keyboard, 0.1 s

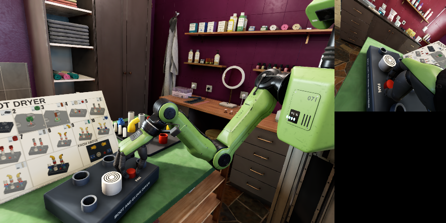R -87 358 489, -3 100 1, -91 -2 -42, 20, tips 16 30 124, 24 63 125, 6 65 125, -10 43 56. Base. Camera 431, 2 30 96, 100 -7 0

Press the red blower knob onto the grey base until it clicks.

> thumb 0 -5 1 index 1 3 1 middle 0 3 1
